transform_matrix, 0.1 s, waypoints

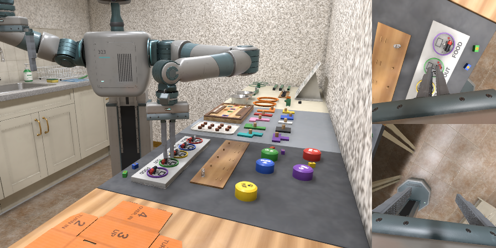R 441 -280 316, 0 0 -100, 0 -100 0, 128. L 586 264 53, 0 0 -100, 13 -99 0, 10. Base. Camera 1416 322 387, -96 0 -27, 0 100 0
right matrix: 1.000 0.000 -0.002 0.441 0.000 -1.000 0.001 -0.280 -0.002 -0.001 -1.000 0.316; gripper: 0.128
left matrix: 0.992 0.126 0.003 0.586 0.126 -0.992 0.003 0.264 0.003 -0.002 -1.000 0.053; gripper: 0.010
base: 0.000 0.000 0.000

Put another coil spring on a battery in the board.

right matrix: 1.000 0.000 -0.001 0.441 0.000 -1.000 0.001 -0.279 -0.001 -0.001 -1.000 0.316
left matrix: 0.992 0.124 0.000 0.586 0.124 -0.992 0.007 0.264 0.001 -0.007 -1.000 0.047; gripper: 0.000
base: 0.000 0.000 -0.001
